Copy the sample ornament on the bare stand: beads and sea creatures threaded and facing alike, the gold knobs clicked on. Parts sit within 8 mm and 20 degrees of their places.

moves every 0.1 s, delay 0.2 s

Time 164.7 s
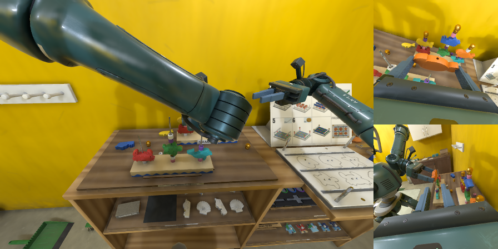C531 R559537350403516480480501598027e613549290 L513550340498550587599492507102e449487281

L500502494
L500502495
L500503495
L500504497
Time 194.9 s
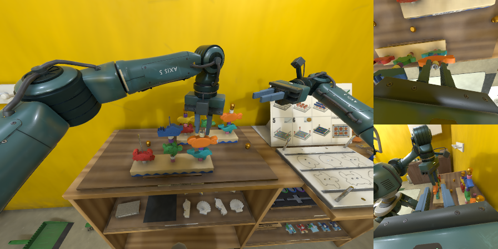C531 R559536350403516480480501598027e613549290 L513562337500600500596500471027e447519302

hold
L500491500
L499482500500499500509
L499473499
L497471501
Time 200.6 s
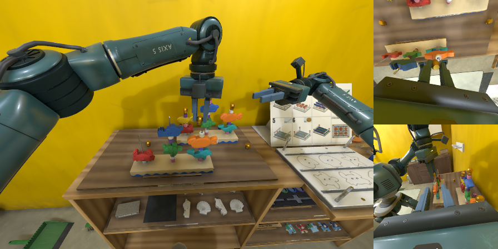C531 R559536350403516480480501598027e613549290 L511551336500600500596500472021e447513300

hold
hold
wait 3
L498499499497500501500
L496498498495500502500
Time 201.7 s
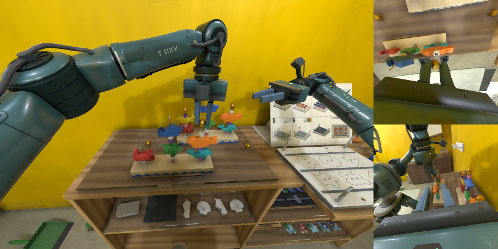C531 R559536350403516480480501598027e613549290 L512552333498600494596500471021e449514300

hold
hold
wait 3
L499499499504500499500
L499499498508500497500
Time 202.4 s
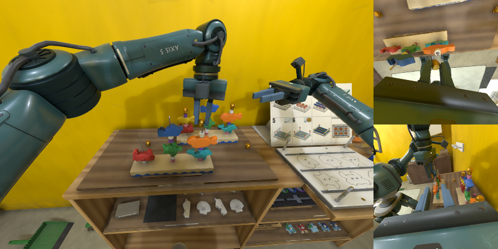C531 R559536350403516480480501598027e613549290 L512551333497600491596500471021e450513300

L499498498510500497500
L500498498509500497500
L500498499
L500499500502500499500
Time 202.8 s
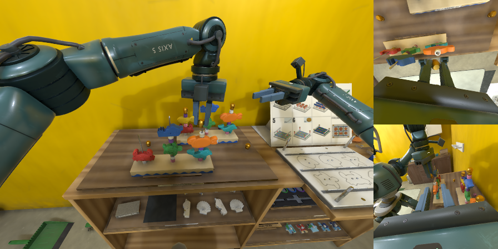C531 R559536350403516480480501598027e613549290 L511551332500600500596500471021e445512299

L500500500
hold
hold
hold
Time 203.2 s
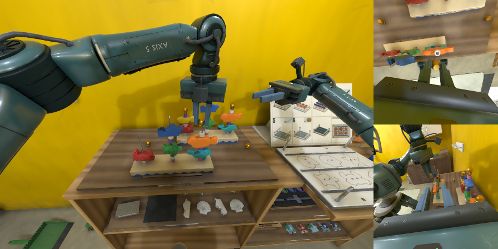C531 R559536350403516480480501598027e613549290 L511550332502600505596500471021e443511299

hold
L500496499
L500493498
L500494498
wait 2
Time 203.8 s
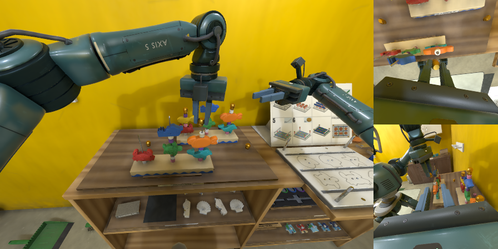C531 R559536350403516480480501598027e613549290 L511549332502600505596500471021e443510299

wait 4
L502504503497500495500
L504507505494500491500
L504509506493499489500
L505508505494500490500
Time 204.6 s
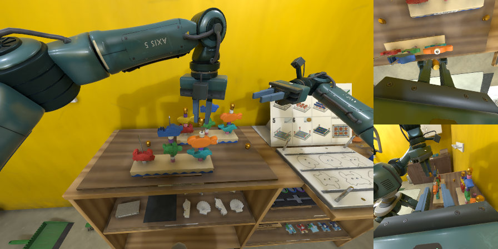C531 R559536350403516480480501598027e613549290 L512549332504600503596497471021e443511299

L503505503497500494500
hold
hold
L500500500500500500500
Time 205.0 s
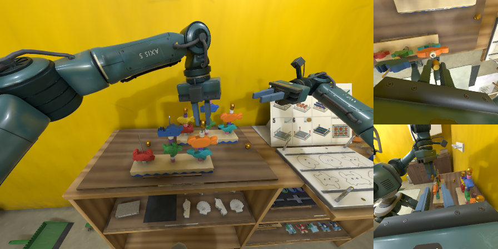C531 R559536350403516480480501598027e613549290 L513552334517598495594482472021e440516301

L500500500
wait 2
L500501501
L500502502
L501503504
L501504505500501500500
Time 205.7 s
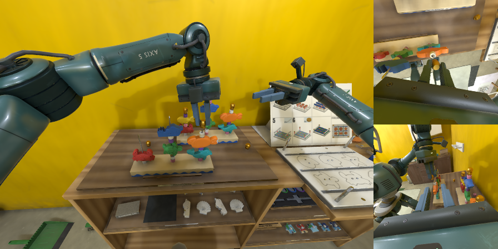C531 R559536350403516480480501598027e613549290 L513552334517598496595482473021e439516301

L500505504
L500505502
L500505500
L500506500
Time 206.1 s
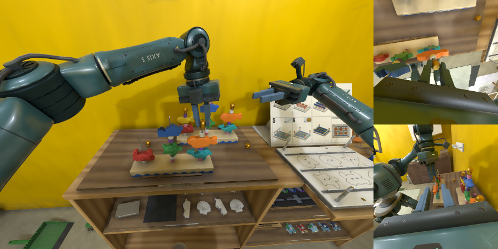C531 R559536350403516480480501598027e613549290 L513554336517598495594482472021e440517302

hold
L500502500
hold
hold
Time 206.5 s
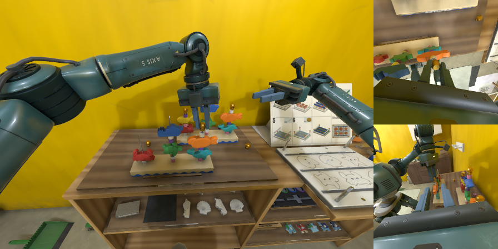C531 R559536350403516480480501598027e613549290 L513556336517598495594482472021e440518302

L500502500
L500505500
L500507500
L500509500
L500511500
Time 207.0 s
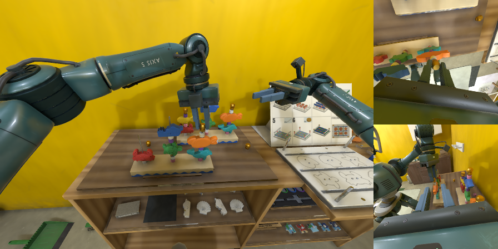C531 R559536350403516480480501598027e613549290 L513557336518598496594482472021e439519302

L500513500
L501513500
hold
hold
L501510500
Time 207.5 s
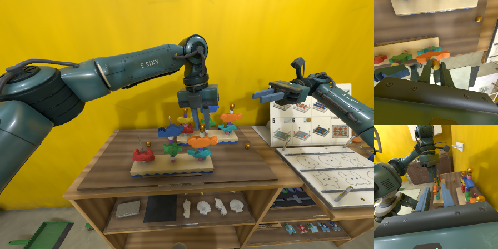C531 R559536350403516480480500598027e613549290 L513557336518598496594482472021e439519303

L501506500
L501503500
L500500500
R500500500
L500499500
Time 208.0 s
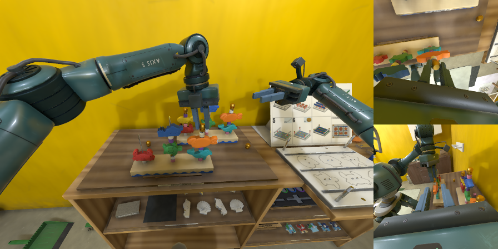C531 R559536350403516480480501598027e613549290 L513557336517598495594482472021e439519302

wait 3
L500499500500500499513
hold
L500500500500500500500
hold
hold
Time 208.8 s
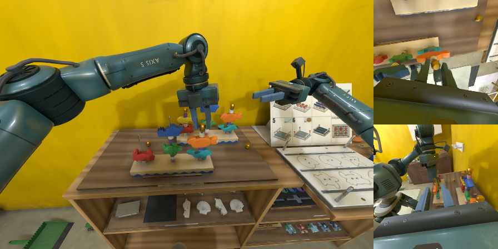C531 R559536350403516480480501598027e613549290 L513556336518598495594481472033e439519302

hold
L498492500
L496484503500500500540
L492482511501503498540
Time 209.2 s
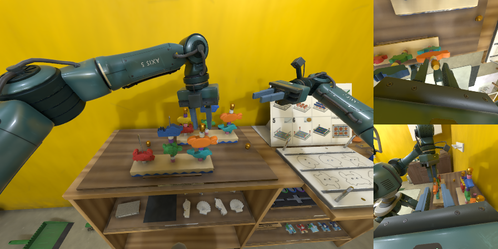C531 R559536350403516480480501598027e613549290 L513557336518598495594482472034e439519302

L487486520501506496540
L482492532503511493540
L479498540505515490540
L478503545507519486535
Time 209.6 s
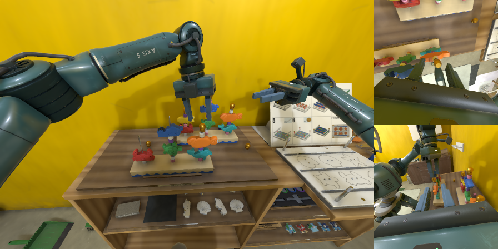C531 R559536350403516480480501598027e613549290 L510550340520598495592480468056e439517302

L477505546510521484500
L479508545512522483500
L481510542514523483500
L484516535516524483500
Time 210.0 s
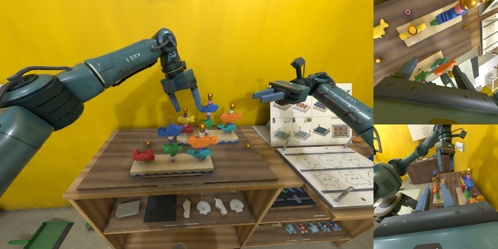C531 R559536350403516480480501598027e613549290 L501551358537593497576468443092e436523304

L488522528518523482500
L492532521520521482500
L496539514521520483500
L499545507520517485500
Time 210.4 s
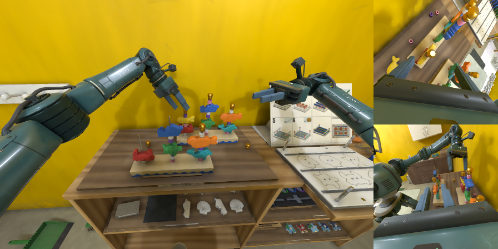C531 R559536350403516480480501598027e613549290 L494557373559581500544468416100e434533306

L501546502518514487500
L502543500515511490500
L502536500512508492500
L502527500508505495500
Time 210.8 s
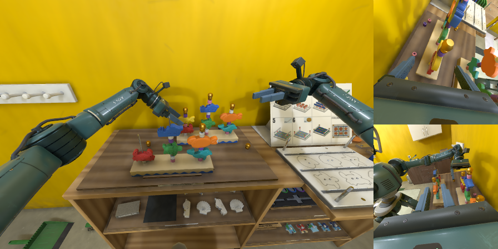C531 R559536350403516480480501598027e613549290 L493575376576565504516488402100e425550305

L500519500504503497500
L500509500
hold
hold
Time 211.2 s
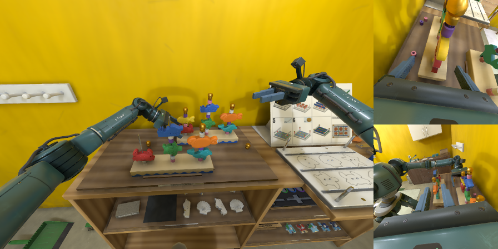C531 R559536350403516480480501598027e613549290 L493588376581558505507499400100e423560303

L500500500
hold
L500500500501500500500
hold
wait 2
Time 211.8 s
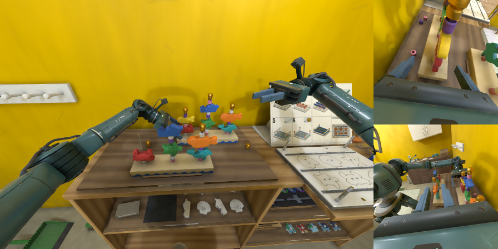C531 R559536350403516480480501598027e613549290 L494588376582558505506500400100e423561303

L500507500
L500514500
L500519500499501500500
L501519500
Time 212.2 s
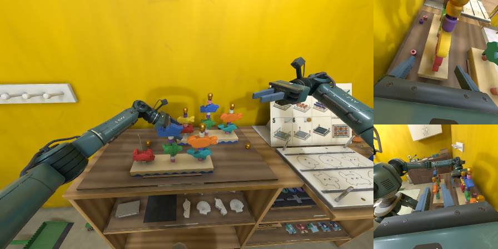C531 R559536350403516480480501598027e613549290 L493589376582558505506500400100e423561303

L501516500
L500511500
L499506500
L500503500
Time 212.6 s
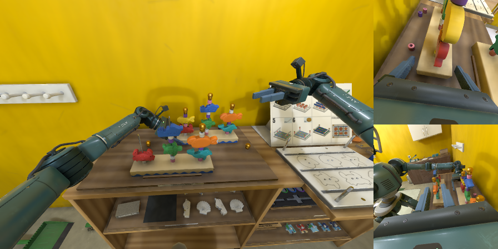C531 R559536350403516480480501598027e613549290 L494597376582558504505500400100e425564303

hold
hold
L500500500500500499460
L500500500500500499460
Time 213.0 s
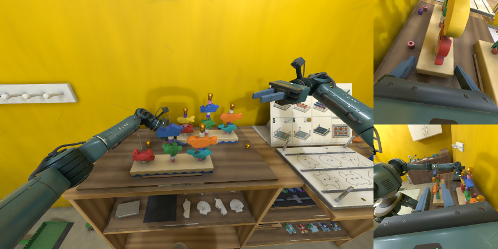C531 R559536350403516480480501598027e613549290 L494599376582558504505500400100e425565302

L500500500500500500460
L500500500500500500460
L500500500500500500490
L500500500500500500490
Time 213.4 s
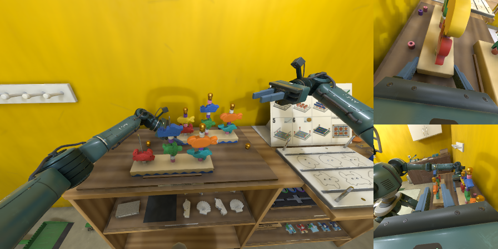C531 R559536350403516480480501598027e613549290 L494599376582557504506500400080e425565302

L500500500500500500490
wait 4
L500500499
L500500497
L500500494
L500500492
L501500492
L501500491
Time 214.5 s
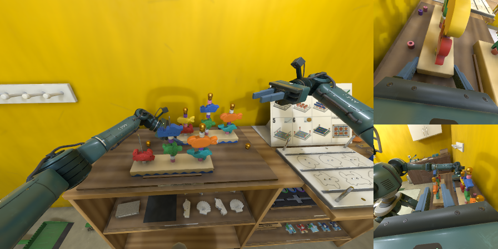C531 R559536350403516480480501598027e613549290 L494599376582557505506500400080e424566302

L501500491
L501500490
L501500490
L502500490
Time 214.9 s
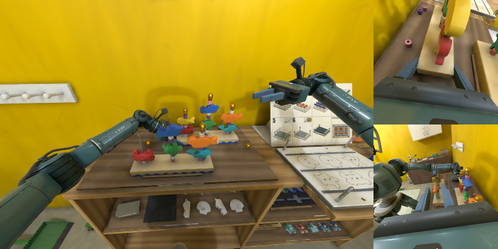C531 R559536350403516480480501598027e613549290 L494599373582557507509500400080e420567300

L502500490
L502500489
L502500489
L502500488
